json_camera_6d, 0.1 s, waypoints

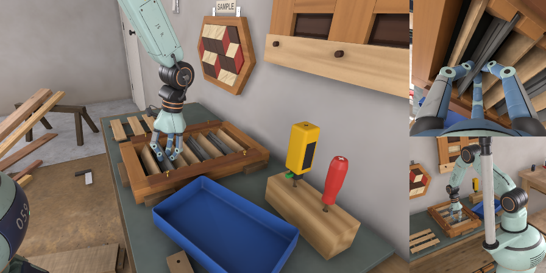R -119 59 719, -17 91 38, 88 -3 47, 12, tips 0 -15 149, 12 7 147, -12 7 147. Base. Camera 1207, 0 -88 -47
{"arm": {"position": [-0.119, 0.059, 0.719], "rotation": [-0.435, -0.419, 0.797, 0.884, -0.029, 0.467], "gripper": 0.012, "thumb": [0.000, -0.015, 0.149], "index": [0.012, 0.007, 0.147], "middle": [-0.012, 0.007, 0.147]}, "base": [0.000, 0.000, 0.000]}

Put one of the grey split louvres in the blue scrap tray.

{"arm": {"position": [-0.107, 0.040, 0.715], "rotation": [-0.435, -0.413, 0.800, 0.887, -0.044, 0.460], "gripper": 0.000, "thumb": [0.000, -0.005, 0.146], "index": [0.013, 0.007, 0.147], "middle": [-0.012, 0.007, 0.146]}, "base": [-0.001, 0.000, 0.000]}
